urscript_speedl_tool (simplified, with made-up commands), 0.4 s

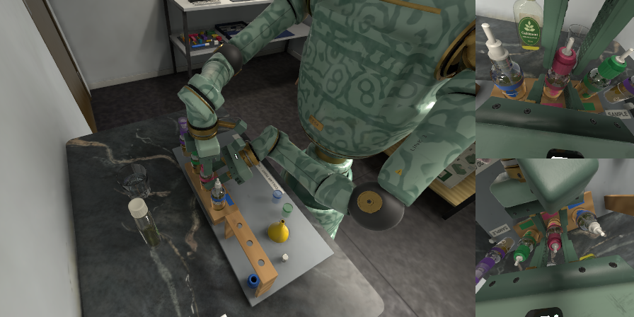R -56 478 405, 0 100 0, 32 0 -95, 26. L -56 536 405, -84 47 -28, -32 0 95, 36. Base. Camera 607, 4 74 67, 100 -6 0

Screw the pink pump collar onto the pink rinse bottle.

right: speedl(in_tool([0.000, 0.000, 0.001, 0.01, 0.01, 1.96]), a=5)
right: rq_move(218)
left: speedl(in_tool([0.000, 0.000, 0.000, 0.00, 0.00, 0.00]), a=5)
left: rq_move(190)
set_base([0.000, 0.000, 0.000])
